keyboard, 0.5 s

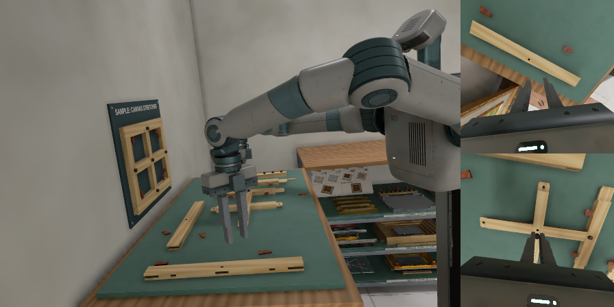R 11 376 1285, 0 100 0, 12 0 99, 12. L -25 340 776, 0 100 0, 86 0 51, 33. Base. Camera 1314, -2 17 98, 99 12 0

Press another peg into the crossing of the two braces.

R> f5 x12
